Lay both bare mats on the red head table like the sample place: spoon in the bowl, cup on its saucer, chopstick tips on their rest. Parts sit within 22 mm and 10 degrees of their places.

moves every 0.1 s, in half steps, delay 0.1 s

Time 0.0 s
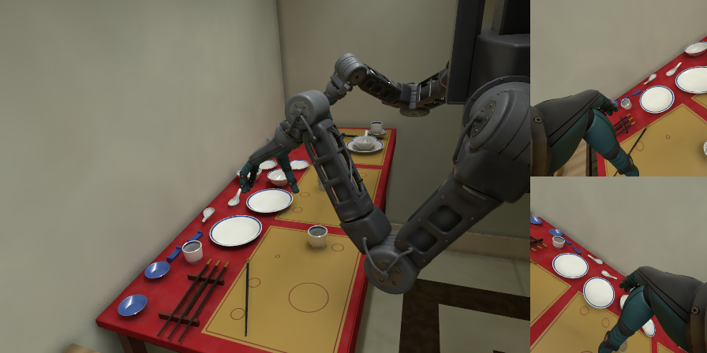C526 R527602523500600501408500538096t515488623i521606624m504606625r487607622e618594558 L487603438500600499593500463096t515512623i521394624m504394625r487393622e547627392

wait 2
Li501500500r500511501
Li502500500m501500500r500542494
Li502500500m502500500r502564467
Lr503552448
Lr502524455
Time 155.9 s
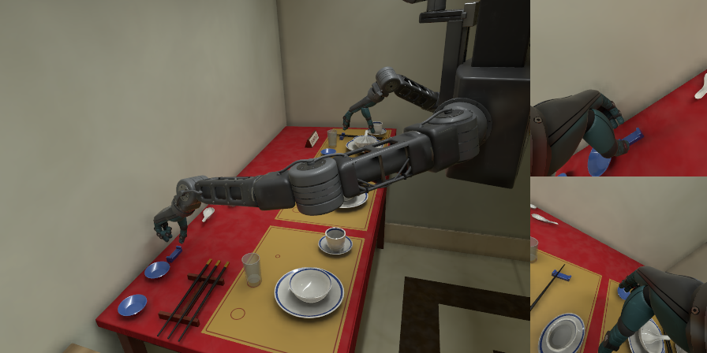C526 R577627594500600501422500562096t515488623i521606624m504606625r487607622e675620603 L410654468491599504593510464031t515476624i524430625m506431625r490460566e512590411

L484530502
L482552503
L485562500
L492554500
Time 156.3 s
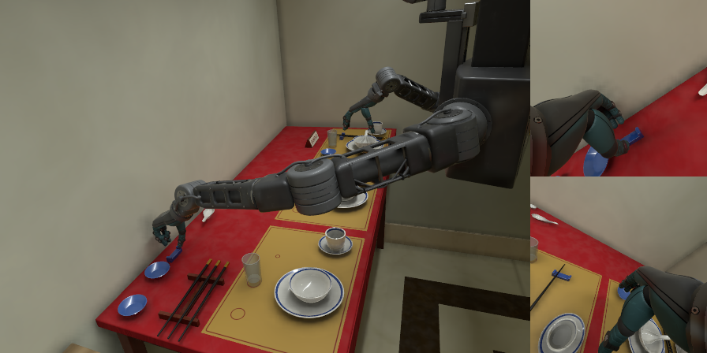C526 R577627594500600501422500562096t515488623i521606624m504606625r487607622e675620603 L408658469491599504593510464031t515476624i524430625m506431625r490460566e511592415

L496536499
L498516501
hold
hold
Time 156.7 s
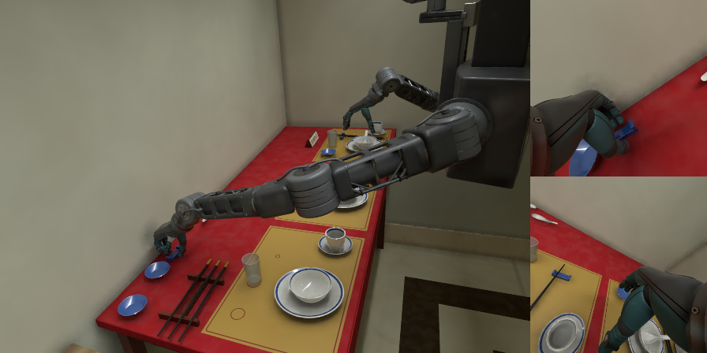C526 R577627594500600501422500562096t515488623i521606624m504606625r487607622e675620603 L407667469491599504593510464031t515476624i524430625m506431625r490460566e511596419

hold
L500502500t500496500i500505500m500505500
L500504500
Lt500496500i500505500m500505500
Lt500496500i500505500m500505500
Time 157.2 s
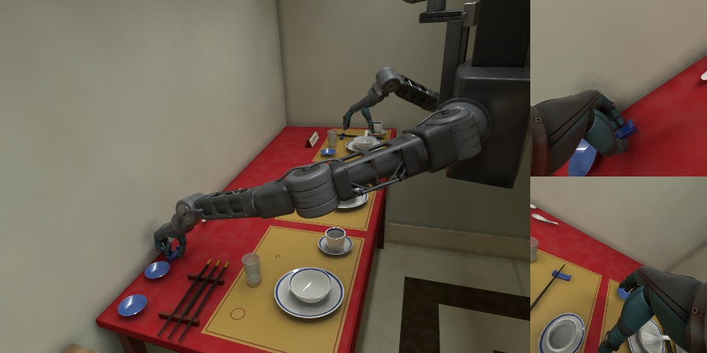C526 R577627594500600501422500562096t515488623i521606624m504606625r487607622e675620603 L406668469490599504593510464024t515473624i524435625m506435625r490460566e511597420

Li500505500m500505500
Lt500496500i500505500m500505500
Lt500496500i500505500m500505500
Lt500499500i500501500m500501500
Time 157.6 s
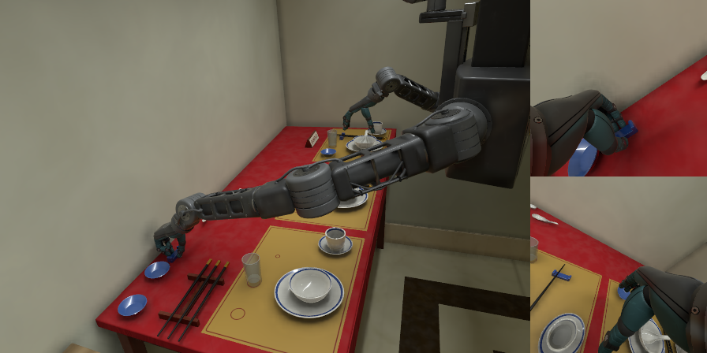C526 R577627594500600501422500562096t515488623i521606624m504606625r487607622e675620603 L407668469491599504593510464017t515471624i524439626m506439625r490460566e511597420

Lt500495499i499502499m500502499
L500500500t501490497i499504498m500503498r500500497
L500486500t501488496i499505498m500505497
L500470500r500500497e497478490
L502452499t501489497i499507498m499506498r500500497
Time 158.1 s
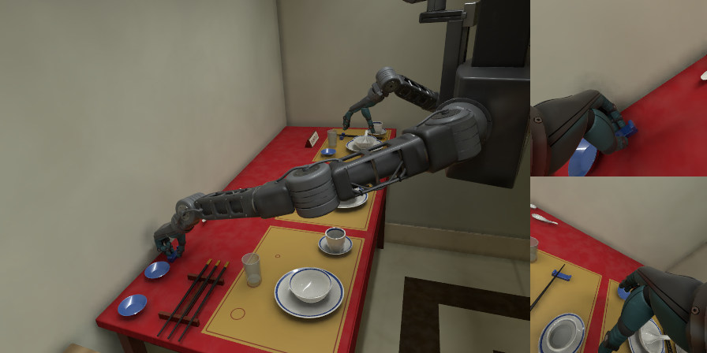C526 R577627594500600501422500562096t515488623i521606624m504606625r487607622e675620603 L407667469491599504593510464014t515469624i524440625m507440625r490460564e511596419

L506446498
L514458498r500500497
L520476496
L514492498i499505498r500499497
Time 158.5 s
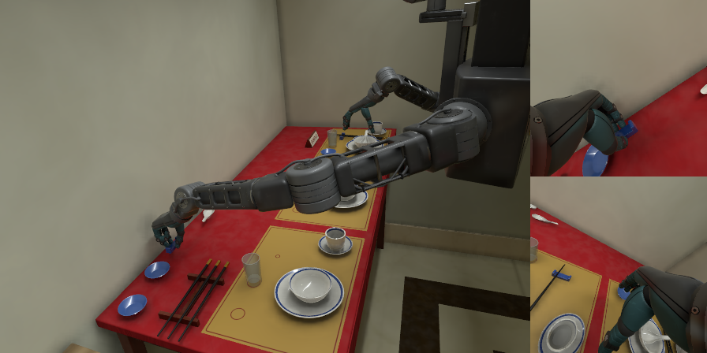C526 R577627594500600501422500562096t515488623i521606624m504606625r487607622e675620603 L407659468490599504593510464014t515470624i524441625m506441625r490460561e511591414

hold
L500498500
Lt500488497r500499498
hold
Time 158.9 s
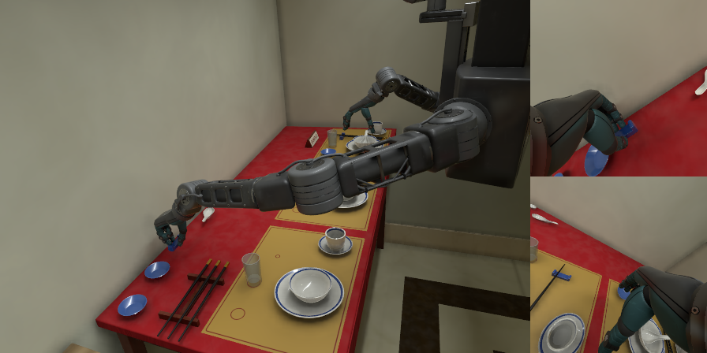C526 R577627594500600501422500562096t515488623i521606624m504606625r487607622e675620603 L410657468490599504593510464014t515470624i523441625m506441625r490459558e511590412

L508498500
L523496500
L548494494
L576492489
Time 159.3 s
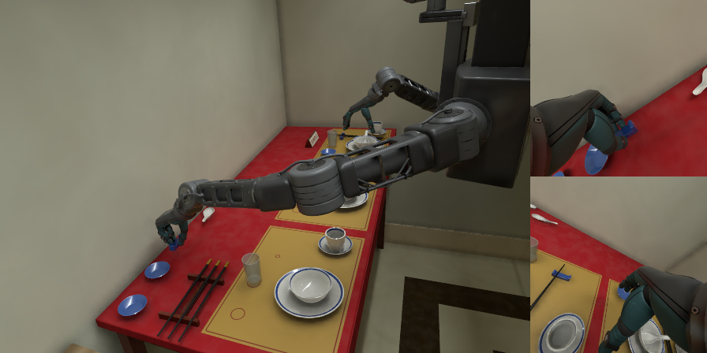C526 R577627594500600501422500562096t515488623i521606624m504606625r487607622e675620603 L412657468491599504593510464014t515469624i523441625m506441625r490458556e512590410

L598490485
L610490485
L615492486
L617496487
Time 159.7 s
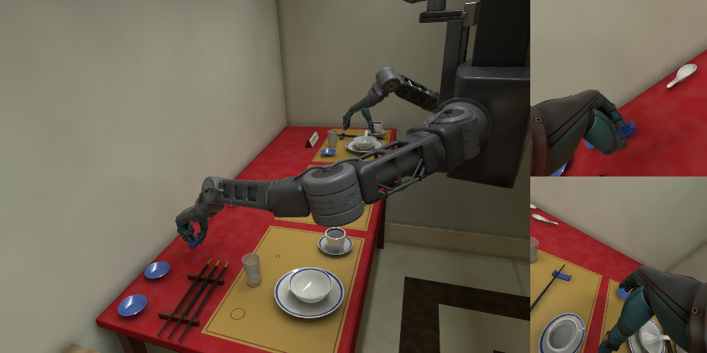C526 R577627594500600500422500562096t515488623i521606624m504606625r487607622e675620603 L429655466490599504593511464014t515469624i523441625m506441625r490458556e519586394

L616500485
L615502486
L615506486
L615512486
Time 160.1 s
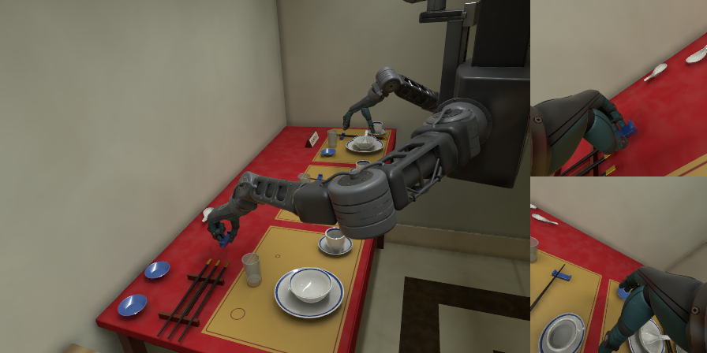C526 R577627594500600500422500562096t515488623i521606624m504606625r487607622e675620603 L452654463490599504593511464014t515469624i523441625m506441625r490458556e529584380

L613516486
L608520486
L594524488
L574528489
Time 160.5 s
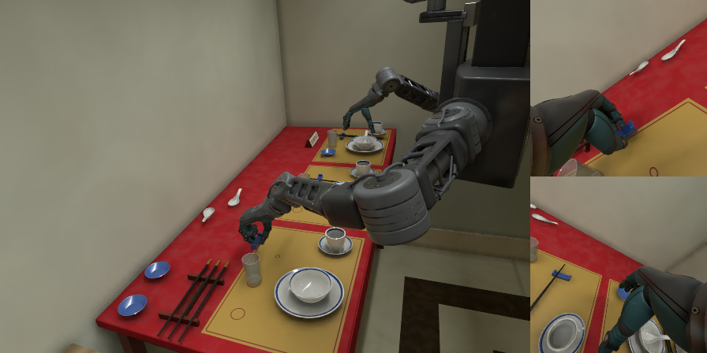C526 R577627594500600500422500562096t515488623i521606624m504606625r487607622e675620603 L472656461490599504593511464014t515469624i523441625m506441625r490458556e538581371

L546536495
L520544498
L504544501
L498532501
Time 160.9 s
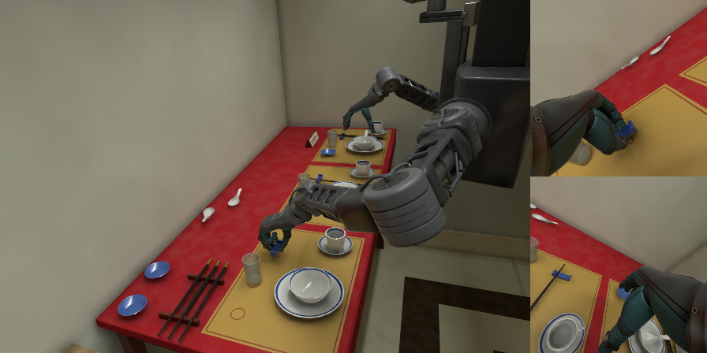C526 R577627594500600501422500562096t515488623i521606624m504606625r487607622e675620603 L486664459491599504593510464014t515469624i523441625m506441625r490458556e540580370

L498518501
hold
hold
hold
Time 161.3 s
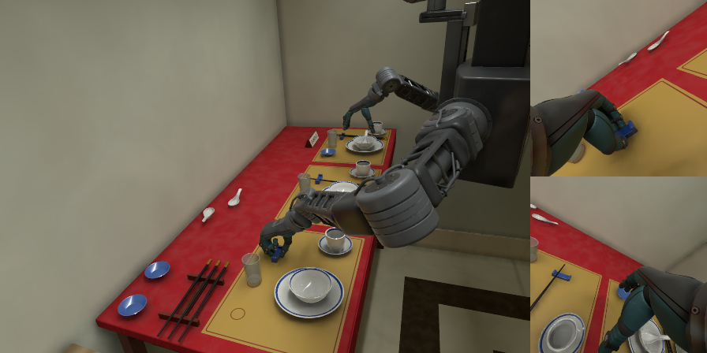C526 R577627594500600501422500562096t515488623i521606624m504606625r487607622e675620603 L485668459491600504593510464014t515469624i523441625m506441625r490458556e538581371

L499502498498500501500t500494499i500503500m500503499r500499500
Lt501500500i500500501m500501500r500500499
L500500500t500502500i500498500m500498500r500501500
L500496500502500499500t500504500i500496499m500496500r500501500
L500484500t500510500i500488499m500487499r500501503
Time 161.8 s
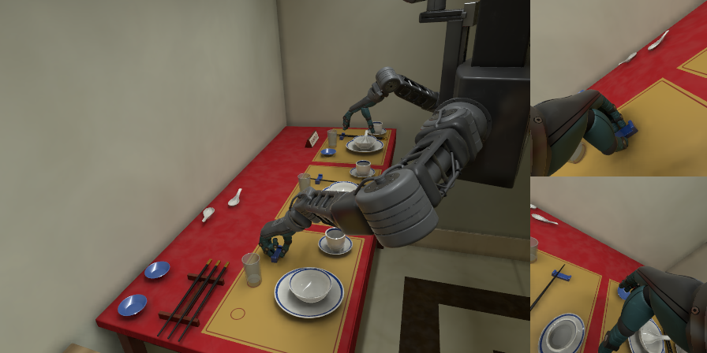C526 R577627594500600501422500562096t515488623i521606624m504606625r487607622e675620603 L485668459491600503593509464017t515471624i524439626m506439626r490458556e538582371

L499468498t500514500i500485500m500484500r500501505
Re500500500 L497450497t500509500i500489500m500488500r500501505e520496484
L490438493t500503500m500495500r500501506
L468430482r500500505
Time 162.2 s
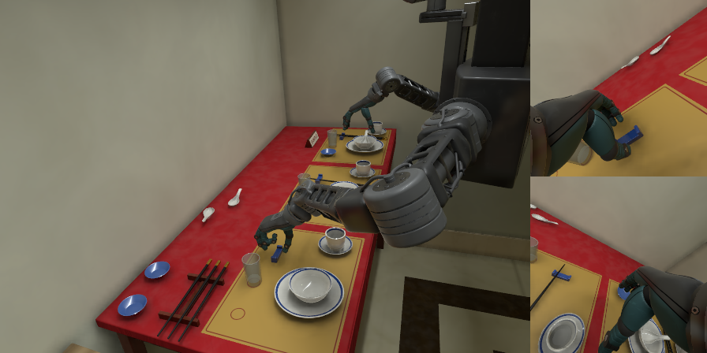C526 R577627594500600501422500562096t515488623i521606624m504606625r487607622e675620603 L485661459491600504593510464044t515483624i524425625m506424625r490460561e541580369

L445432468499500496500r500500504
L428436458499498496500
L420446454499498496500r500500501
L415460451497498497500r500500501
